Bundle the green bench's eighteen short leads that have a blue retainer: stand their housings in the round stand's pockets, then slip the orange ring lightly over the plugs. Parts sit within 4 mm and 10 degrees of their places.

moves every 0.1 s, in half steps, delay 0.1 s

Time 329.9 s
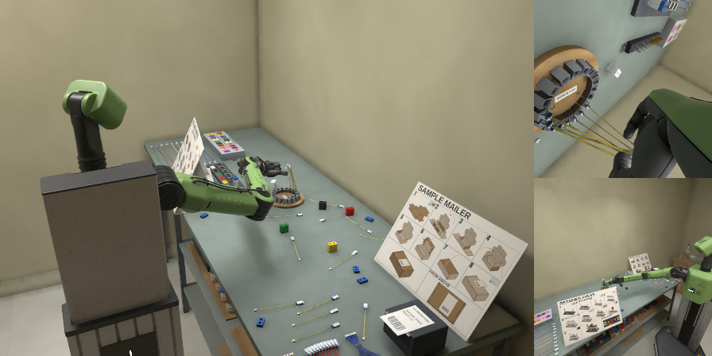C524 R520695699593522530465524590010t518529606i518565608m506543574r490540566e493675591

R466498489
R459492488498498501500
R454480485499498498500
R456460487501500497500
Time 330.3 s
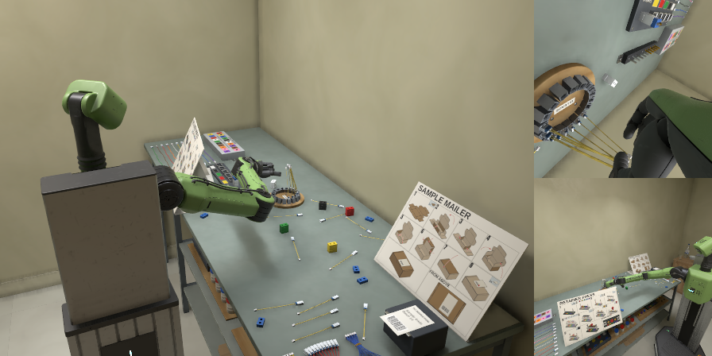C524 R514694697592523531464525590010t518529606i518565608m506543574r490540566e494675590

R465450488503500497500
R480464493503500497500
R495486498
hold
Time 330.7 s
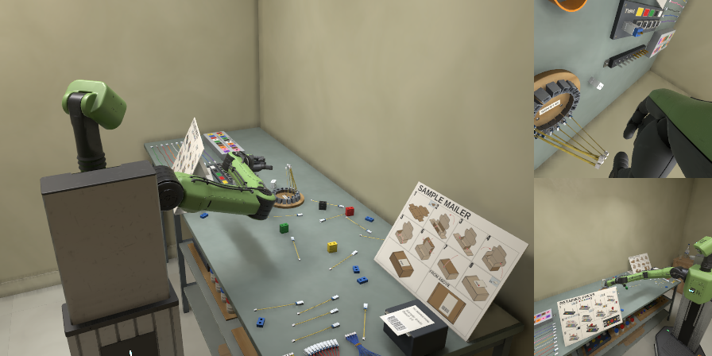C524 R505686694593520532464525590010t518529606i518565608m506543574r490540566e495673590

hold
B499500499
B493500492
B481500478
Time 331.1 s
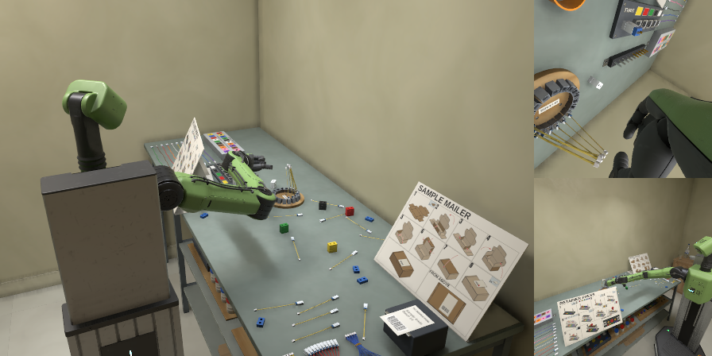C524 R505686694593520532464525590010t518529606i518565608m506543574r490540566e495673590

R504498494 B466501461
B454502446
R505496491 B446503436
R502498495 B441504431
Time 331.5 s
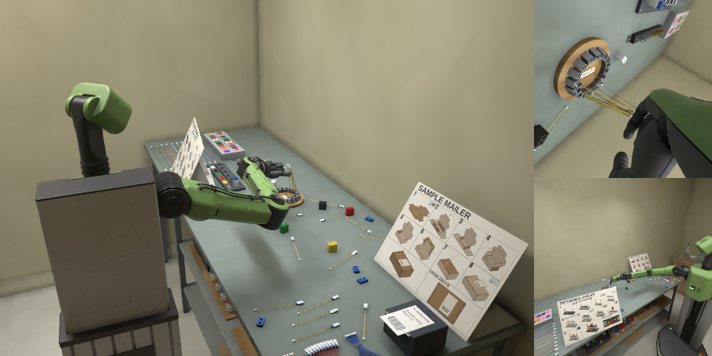C524 R528686671596520522474525593010t518529606i518565608m506543574r490540566e507673568

R499500498500500500500 B439504429
R499498498 B440504432
B445503438
B454503448
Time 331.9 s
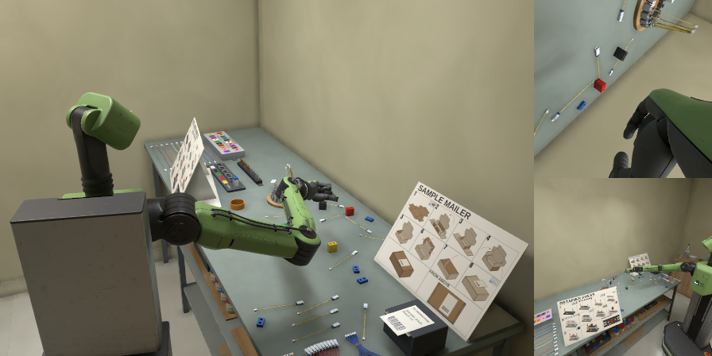C524 R567686616598520501494525597010t518529606i518565608m506543574r490540566e525673520

R495500504 B466502461
B480501477
R497500508
R496500510
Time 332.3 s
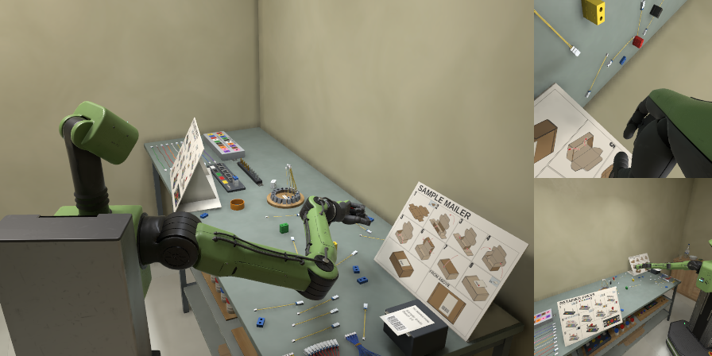C524 R584685579597520490505524597010t518529606i518565608m506543574r490540566e531673490

hold
hold
hold
hold
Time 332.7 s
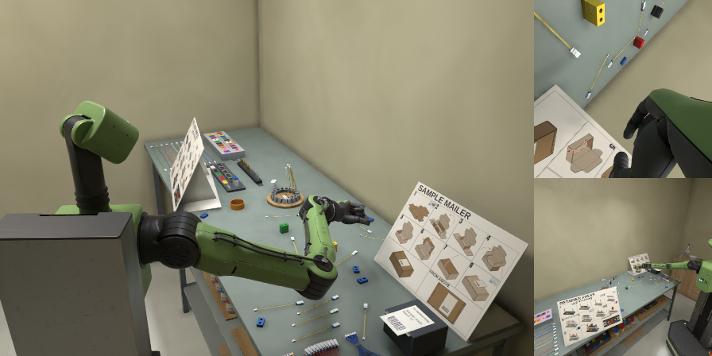C524 R583686581597520490505525597010t518529606i518565608m506543574r490540566e531673491

hold
R492510500507506507500
R484520499517512517500
R476528499523520525500
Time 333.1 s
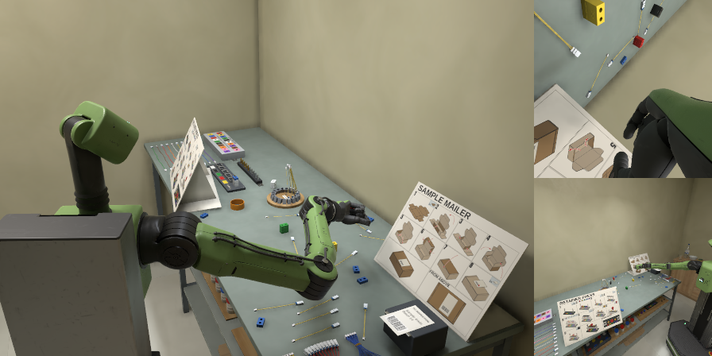C524 R583686580597522488506523597010t518529606i518565608m506543574r490540566e530674491

R470532499527524529500
R463536500530526532500
R462536502533528532500
R459534505533528532500
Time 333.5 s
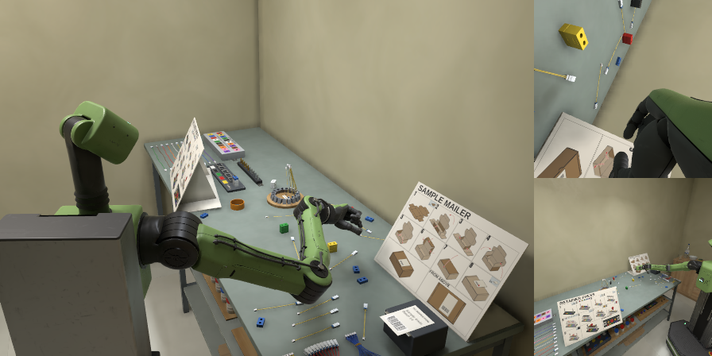C524 R577694580587545480520506598010t518529606i518565608m506543574r490540566e527679494

R455534506532530534500
R451532508530530532500
R449528509530530532500
R448526511530532532500
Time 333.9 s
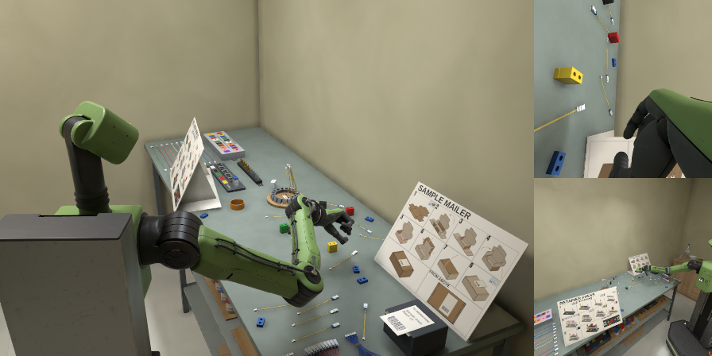C524 R566702581568569476541491591010t518529606i518565608m506543574r490540566e522685498

R446524512529532531500
R445522513529534531500
R442520513529534531500
R439516516527536529500
